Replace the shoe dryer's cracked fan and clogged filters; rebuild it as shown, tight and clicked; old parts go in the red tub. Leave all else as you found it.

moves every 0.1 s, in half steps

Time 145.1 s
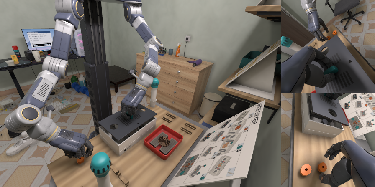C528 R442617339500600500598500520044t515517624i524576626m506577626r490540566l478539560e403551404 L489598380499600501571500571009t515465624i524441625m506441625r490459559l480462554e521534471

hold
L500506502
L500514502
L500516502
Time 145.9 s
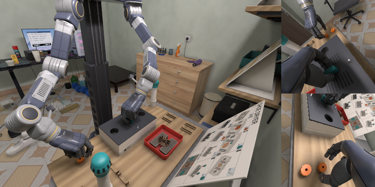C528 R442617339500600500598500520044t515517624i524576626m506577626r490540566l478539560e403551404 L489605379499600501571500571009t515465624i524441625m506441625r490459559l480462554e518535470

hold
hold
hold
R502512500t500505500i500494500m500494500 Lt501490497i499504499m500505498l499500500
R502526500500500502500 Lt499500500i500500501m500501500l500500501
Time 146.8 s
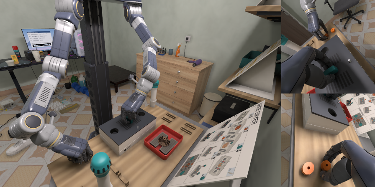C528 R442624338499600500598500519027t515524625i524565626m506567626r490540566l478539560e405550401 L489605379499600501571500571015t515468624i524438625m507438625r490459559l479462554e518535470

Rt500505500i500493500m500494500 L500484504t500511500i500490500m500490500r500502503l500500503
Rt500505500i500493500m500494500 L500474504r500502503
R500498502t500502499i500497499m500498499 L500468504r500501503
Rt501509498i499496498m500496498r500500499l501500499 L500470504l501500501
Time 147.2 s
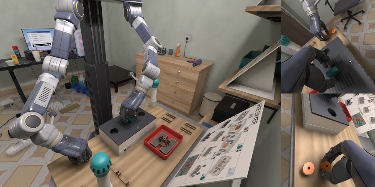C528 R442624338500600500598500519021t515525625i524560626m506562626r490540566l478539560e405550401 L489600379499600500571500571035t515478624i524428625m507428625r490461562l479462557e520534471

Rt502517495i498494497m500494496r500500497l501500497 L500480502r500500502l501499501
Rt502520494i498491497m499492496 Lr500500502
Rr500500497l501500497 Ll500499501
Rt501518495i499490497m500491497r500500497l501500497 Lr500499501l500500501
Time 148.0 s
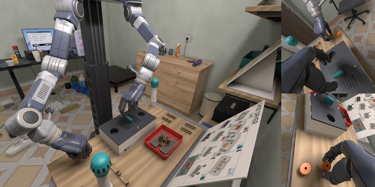C528 R443616339500600500596500529019t515527624i525560626m507562626r490540559l479539554e404549400 L490590380500600501564500577060t515490625i524415626m507415625r490460566l479461559e526532473

R518408531500458500500 L519400540500458500500e555490542
R528416546500454500500 L531414561500454502500e554498554
R539428561500452500500t503518495r499501499l500501499 L540432577500452500500
R548448574502452500500 L547454590502454500500
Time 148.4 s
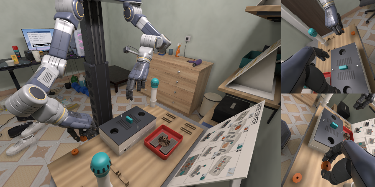C528 R449598347499600499581501559019t515527624i525560626m507562626r490541557l479540552e404549400 L496571391500600499534501594088t515504625i524402626m507402625r490460566l479461559e538532486

R554466580502456500500e513506507 L551472596502458500500
R556480583502460500500r500501499l500501499 L554486599502462500500
R556490585502462500500 L554496601502464500500
R557496587502462500500 L554500603502464500500e494532596
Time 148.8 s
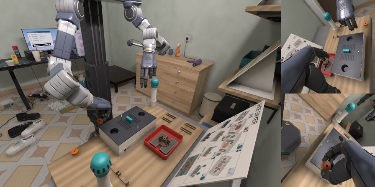C528 R461593365499600500559501581019t515527624i525560626m507562626r490542556l478542551e407552403 L508567412500600499505501600088t515504625i524402626m507402625r490460566l479461559e540540507

R557498587500464498500 L554500603502464500500
R557500587500464498500 L554504601502464500500
R556504585500464500500 L552508598504466500500
R545512570502466500500 L545516586504468500500e460522581
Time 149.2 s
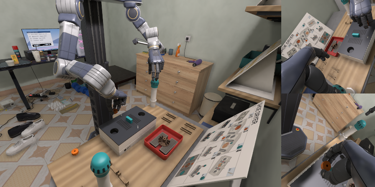C528 R473594383499600499534501594019t515527624i525560626m507562626r490542556l478542551e413554407 L520567433500600499478501597088t515504625i524402626m507402625r490460566l479461559e534548529

R534518553502472500500 L535522565502472500500e461516565
R518512527500484500500 L517516535502482500500
R503504508 L503506512
hold
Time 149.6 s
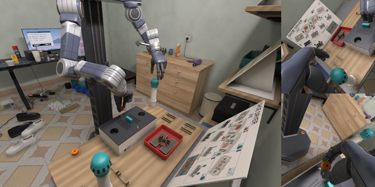C528 R478596391499600499521501598019t515527624i525560626m507562626r490542556l478542551e416554407 L525570442500600499464501593088t515504625i524402626m507402625r490460566l479461559e528550538

hold
hold
hold
hold
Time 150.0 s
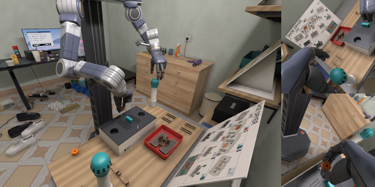C528 R478596390499600500521501598019t515527624i525560626m507562626r490542556l478542551e416554407 L525570442500600500464500593088t515504625i524402626m507402625r490460566l479461559e528550538

L498500502
hold
hold
R498516500500500498500 L498500502
R498532500
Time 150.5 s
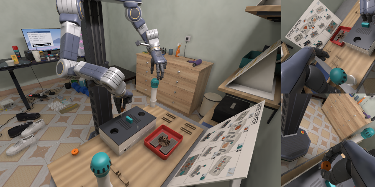C528 R478599390500600500521500598019t515527624i525560626m507562626r490542556l478542551e416554407 L525570442500600500464500593088t515504625i524402626m507402625r490460566l479461559e528550538

R498530502
R498518502
R500514502
R498514502
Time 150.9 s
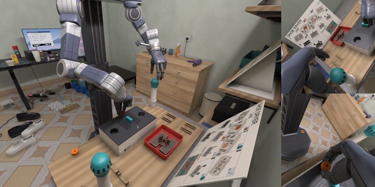C528 R478603390500600500521500598019t515527624i525560626m507562626r490542556l478542551e416555408 L525570442500600500464500593088t515504625i524402626m507402625r490460566l479461559e528550538

R498510502500510500500
R498502500500528500500
R498500500500562500500
R500500500500592500500
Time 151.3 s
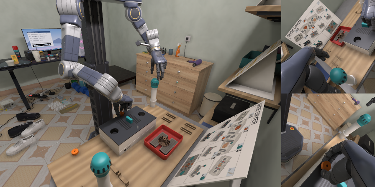C528 R478604390500600500543500590019t515527624i525560626m507562626r490542556l478542551e413558414 L525571442500600500464500593088t515504625i524402626m507402625r490460566l479461559e528550538

R500500500500606500500
R500500500498610500500
R500500500498610500500
R500500500500602500500
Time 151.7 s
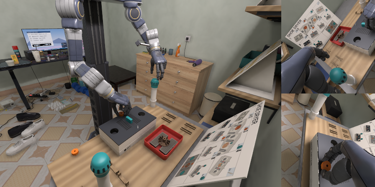C528 R479604390500600500598500521019t515527624i525560626m507562626r490542556l478542551e410565440 L525570442500600500464500593088t515504625i524402626m507402625r490460566l479461559e528550538

R498500500500564500500
R498500500498522500500
hold
hold
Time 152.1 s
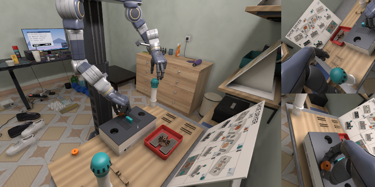C528 R479604390500600500600500502019t515527624i525560626m507562626r490542556l478542551e411565449 L525571442500600500464500593088t515504625i524402626m507402625r490460566l479461559e528550538

R498500500500498500500t503514497i498493498m499493497r500501500
R498500500500496500500t501505499i499497499m500497499
R498500502500494500500t500499500i500501500m500501500r500499500
R498500502500486500500t499498500i500502500m500502500r500499500
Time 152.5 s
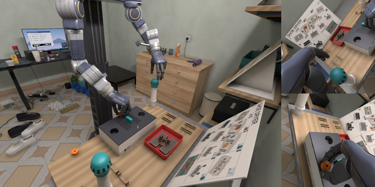C528 R479604390500600500600500505021t516526624i525561626m507563626r490542556l478542551e411565448 L525571442500600500464500593088t515504625i524402626m507402625r490460566l479461559e528550538

R498500500500454500500t500497500i500503500m500503500
R496500500500420500500t500496500i500504500m500504500e490492397
R496500498500404500500t500488500i500514500m500512500r500500503l500499504
R494500498502410500500t499491500r500499503l500499503
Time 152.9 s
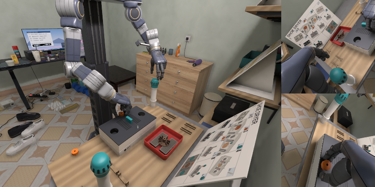C528 R478604390500600499580501560040t515517625i525571626m507572626r490541558l478541553e409563430 L525570442500600500464500593088t515504625i524402626m507402625r490460566l479461559e528550538

R498496502502444498500t499497499i499509499r500499507l501498505
Rt500501499m500502499l500500503
R498498504500498500500t500502500l500500503
Rr500500502l500500502
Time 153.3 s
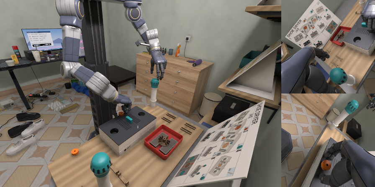C528 R478604390500600500569500572045t515517624i524577625m507576625r490540564l478540557e410561422 L525570442500600500464500593088t515504625i524402626m507402625r490460566l479461559e528550538

R500498504r500500502
R507498513r500500502l500500501
R514498525500500502500i500499500l500500501
R508496529
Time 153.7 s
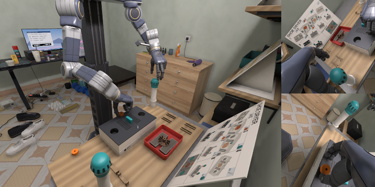C528 R480604393499600500569501572047t514515624i524576625m507576625r490540566l478540559e410561423 L525571442500600500464500593088t515504625i524402626m507402625r490460566l479461559e528550538

R500498528
R502498530l501499501
R510500531t502506500
R522500526t501508499
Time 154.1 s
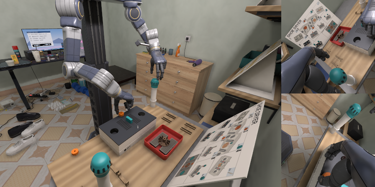C528 R481604398499600500570501572050t517511625i524576625m507576625r490540566l479539560e410562427 L524570442500600500464500593088t515504625i524402626m507402625r490460566l479461559e528550538

R533500515t499510499
R534498497t497510499
R528498478t494507499
R513500467t493502500
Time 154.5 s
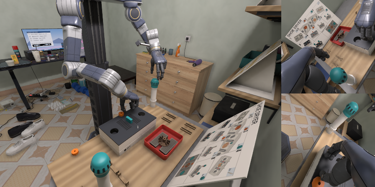C528 R487604398499600500569501572038t517523623i524576625m507576625r490540566l479539560e412561422 L525570442500600500464500593088t515504625i524402626m507402625r490460566l479461559e528550538

R497500468t496498500
R480500474t497494501
R471500484t499493501
R468500495t502491502
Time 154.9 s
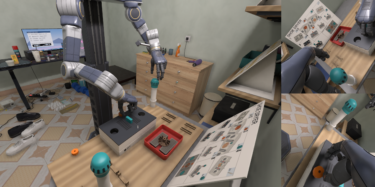C528 R484604392500600500569500572038t508523623i524576625m507576625r490540566l479539560e412560420 L525571442500600500464500593088t515504625i524402626m507402625r490460566l479461559e528550538

R467500507t505490502
R472500520t508492501
R484500529t510497501
R497500534500500500500t509501500
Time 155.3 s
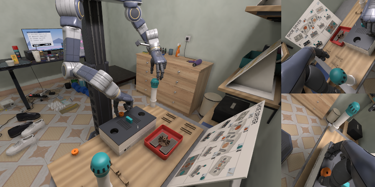C528 R480604395500600500569500572050t515511625i524576625m507576625r490540566l479539560e410562425 L524570442500600500464500593088t515504625i524402626m507402625r490460566l479461559e528550538

R509500533t506504500
R522498524t502505500
R529500510t500505500
R531500494t497505499
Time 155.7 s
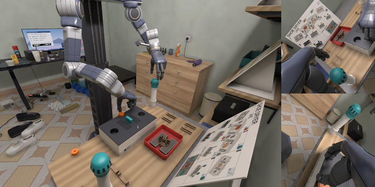C528 R484604400499600500569501572046t523515625i524576625m507576625r490540566l479539560e411562426 L525570442500600500464500593088t515504625i524402626m507402625r490460566l479461559e528550538

R526498480t494505499
R512498469t491502500
R497500464t490498500
R480502468t492494501
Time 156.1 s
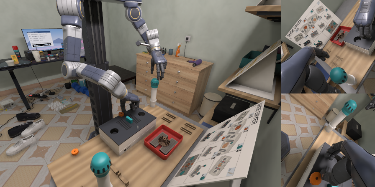C528 R487604394499600500569501572035t514526623i524576625m507576625r490540566l479539560e413560420 L525571442500600500464500593088t515504625i524402626m507402625r490460566l479461559e528550538

R470502478t495490501
R464500493t499488501
R465500505t502488501
R472500520t506492501
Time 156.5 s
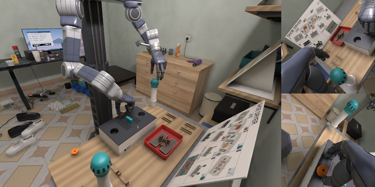C528 R481604393500600500569500572048t507513624i524576625m507576625r490540566l479539560e411561422 L525571442500600500464500593088t515504625i524402626m507402625r490460566l479461559e528550538

R482500529t508496501
R495500532t508501501
R510500529t506505500e495502508
R522500522t503506500
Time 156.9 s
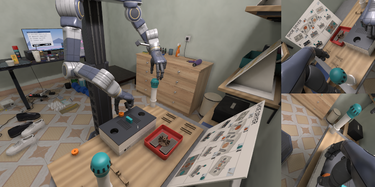C528 R481604399499600500569501572052t518509625i524576625m507576625r490540566l479539560e410562427 L524570442500600500464500593088t515504625i524402626m507402625r490460566l479461559e528550538

R529498510t501508500
R530498496t498509500
R528498480t494509500
R513500467t491505499
